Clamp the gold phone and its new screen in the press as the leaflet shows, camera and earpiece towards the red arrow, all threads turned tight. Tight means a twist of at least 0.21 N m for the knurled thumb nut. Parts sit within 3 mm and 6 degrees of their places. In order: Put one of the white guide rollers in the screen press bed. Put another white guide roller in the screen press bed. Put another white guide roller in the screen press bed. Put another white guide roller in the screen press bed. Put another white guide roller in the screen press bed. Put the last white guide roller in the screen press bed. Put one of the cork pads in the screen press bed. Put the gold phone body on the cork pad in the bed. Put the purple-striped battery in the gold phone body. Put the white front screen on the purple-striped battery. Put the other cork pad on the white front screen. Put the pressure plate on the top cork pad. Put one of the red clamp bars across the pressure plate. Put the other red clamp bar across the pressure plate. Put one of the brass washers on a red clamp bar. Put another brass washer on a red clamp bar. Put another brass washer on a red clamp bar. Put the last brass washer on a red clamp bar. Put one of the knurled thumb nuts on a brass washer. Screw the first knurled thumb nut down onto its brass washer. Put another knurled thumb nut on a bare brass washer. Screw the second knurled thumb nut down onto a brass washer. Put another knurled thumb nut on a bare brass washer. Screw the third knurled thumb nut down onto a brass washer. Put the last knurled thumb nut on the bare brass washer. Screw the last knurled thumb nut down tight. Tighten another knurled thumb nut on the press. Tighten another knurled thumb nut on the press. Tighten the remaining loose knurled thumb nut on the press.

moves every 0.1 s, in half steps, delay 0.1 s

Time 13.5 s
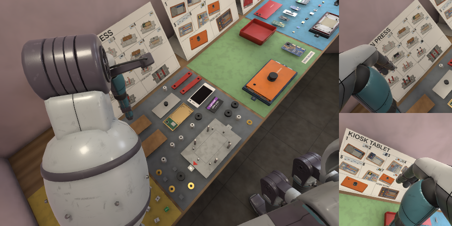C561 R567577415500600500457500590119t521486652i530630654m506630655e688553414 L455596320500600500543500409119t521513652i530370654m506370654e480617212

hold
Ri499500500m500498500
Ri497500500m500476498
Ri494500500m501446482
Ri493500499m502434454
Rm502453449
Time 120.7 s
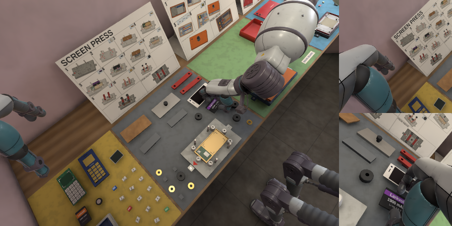C561 R530659345501600500424501566022t525529634i525587635m509554583e619581418 L421580283500600500543500410119t521514652i530370654m506370654e498554173

R498464496t500505498m500500497
R496454478m500501498
R492452454500502500500e460466475
R488448427500504500500e432462457
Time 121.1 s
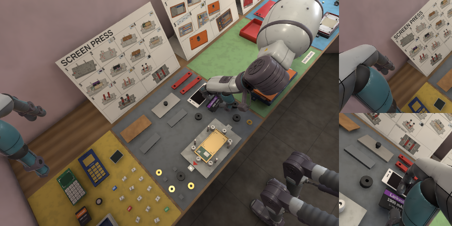C561 R529652343500600499425501566022t525529634i525587635m509555579e618578418 L421580283500600500543500410119t521514652i530370654m506370654e498554173

R484444403500504500500e413464443
R483444393502504498500e404466433
R485448393502506498500e406466427 Le500500500
R486466395500506500500e410476423
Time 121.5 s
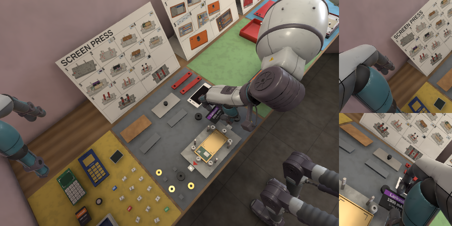C561 R526640323500600500427500568022t525529633i525587635m509555579e602571407 L421580283500600500543500410119t521514652i530370654m506370654e498554173

R486496403500506500500e416496426
R490538429500506500500e431520439
R495570456500506500500e451538460
R496574480e470542478
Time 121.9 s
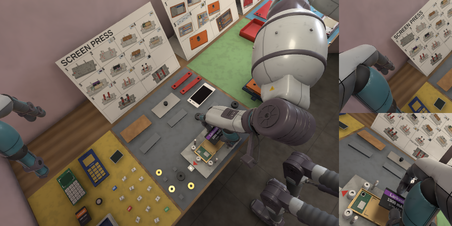C561 R524643305500600500430500572022t525529633i525587635m509555579e585569392 L421580283500600500543500410119t521514652i530370654m506370654e498554173

R500556494
R502530500
R502510500
hold
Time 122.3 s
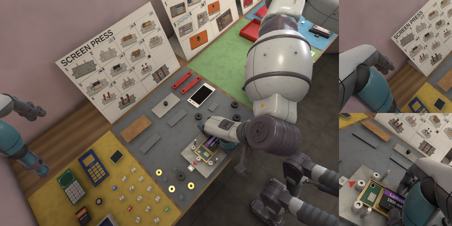C561 R524653304500600500431500572022t525529633i525587635m509555579e581576390 L421580283500600500543500410119t521514652i530370654m506370654e498554173

hold
hold
R500502500498500502500
R502504500496500504500
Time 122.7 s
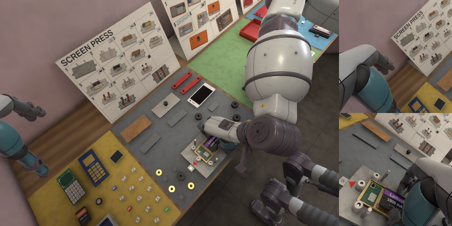C561 R524653303500600500431500572022t525529633i525587635m509555579e581576390 L421580283500600500543500410119t521514652i530370654m506370654e498554173

R502508500
R500510500
R500512500
R500512500
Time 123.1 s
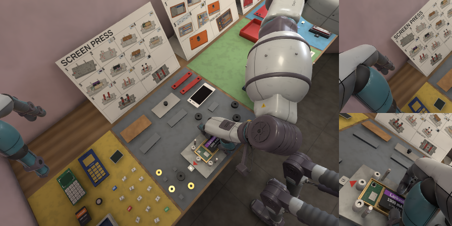C561 R524655303498600499431500572022t525529633i525587635m509555579e581578390 L421580283500600500543500410119t521514652i530370654m506370654e498554173

R500510500
hold
R500500500
hold
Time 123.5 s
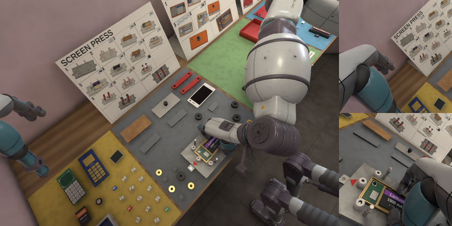C561 R524656303498600499431500572022t525529634i525587635m509555579e581579390 L421580283500600500543500410119t521514652i530370654m506370654e498554173

hold
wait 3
R500500502t499505498
Rt499504499i501496499
Rt500501500i500498500
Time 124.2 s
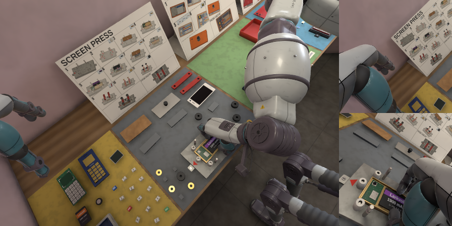C561 R524656303498600499431500572022t524529633i525587635m509555579e581579391 L421580283500600500543500410119t521514652i530370654m506370654e498554173

Rt501500500i500501500
Rt501499500
Rt500498500i500502500
hold
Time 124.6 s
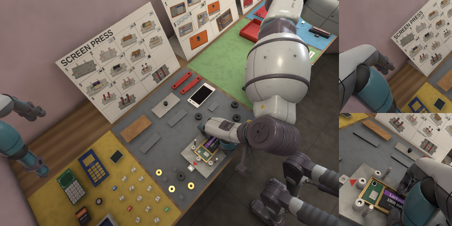C561 R524656303498600499431500572023t525528634i525587635m509555579e581579391 L421580283500600500543500410119t521514652i530370654m506370654e498554173

Rt500498500i499503500
Ri499503500
R500496502
R500480500t500496502i499506502m500500502
R500460500t499495504i499506505m500499507
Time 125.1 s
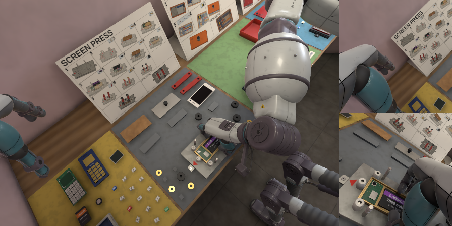C561 R524655304498600499431500572027t525526634i525590635m509555579e581579391 L421580283500600500543500410119t521514652i530370654m506370654e498554173

R499440510i499504504m500500507
R496430528m500500508e530456522
R493446561500498500500t499500501i500499500m500500507e551464542
R489474591i500499500e569480557
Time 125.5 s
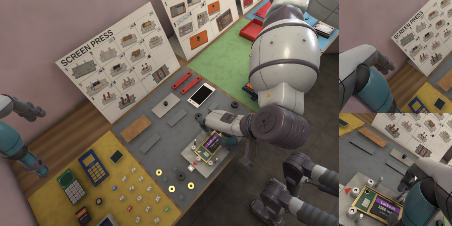C561 R523644306498600499431500572035t524521637i524596639m509555587e585573393 L421580283500600500543500410119t521514652i530370654m506370654e498555173

R487504611500498498500
R485524618500498498500m500500501
R485534616e579520560
R487534613502498500500
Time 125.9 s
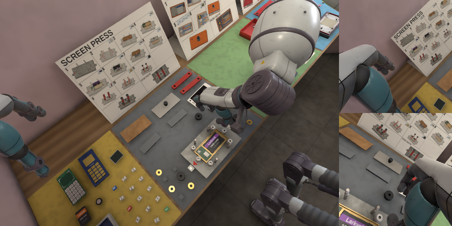C561 R521644331500600499430501571034t523521638i524595639m509555592e604573409 L421580283500600500543500410119t521514652i530370654m506370654e498554173

R489530611
R490530603e567522541
R490524581e550512528
R492516557500498502500
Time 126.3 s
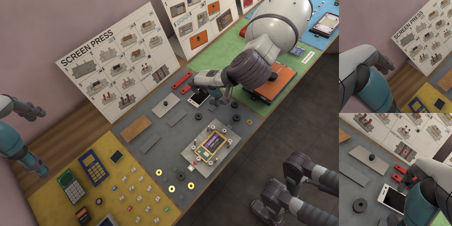C561 R518651353500600499429501570034t523521638i524595639m509555592e618577417 L421580283500600500543500410119t521514652i530370654m506370654e498555173

R496506528
hold
hold
hold
